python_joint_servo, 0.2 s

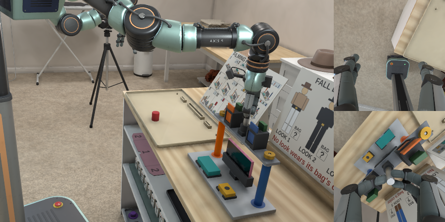R joints 33 58 46 50 -93 -68, 449 -700 236, 7 6 -100, 85 52 9, 7, tips 0 -13 130, 12 11 130, -12 11 130. L joints 32 -8 83 -8 -115 91, 565 181 217, 0 0 -100, 0 -100 0, 126, tips 0 75 145, 12 -74 147, -12 -74 147. Torso joints 846. Base. Camera -321 -1269 643, 57 71 -41, 80 -60 8
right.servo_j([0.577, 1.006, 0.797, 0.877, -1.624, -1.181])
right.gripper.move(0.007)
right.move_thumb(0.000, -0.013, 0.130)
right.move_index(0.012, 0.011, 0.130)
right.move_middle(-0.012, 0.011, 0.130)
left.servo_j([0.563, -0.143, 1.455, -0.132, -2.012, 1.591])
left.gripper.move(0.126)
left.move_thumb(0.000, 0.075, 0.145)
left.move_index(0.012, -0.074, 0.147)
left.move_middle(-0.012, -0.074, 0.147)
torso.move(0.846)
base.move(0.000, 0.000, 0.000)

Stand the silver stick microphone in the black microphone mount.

right.servo_j([0.583, 1.002, 0.789, 0.871, -1.625, -1.185])
right.gripper.move(0.000)
right.move_thumb(0.000, -0.010, 0.128)
right.move_index(0.012, 0.008, 0.129)
right.move_middle(-0.012, 0.008, 0.128)
left.servo_j([0.564, -0.144, 1.453, -0.134, -2.012, 1.591])
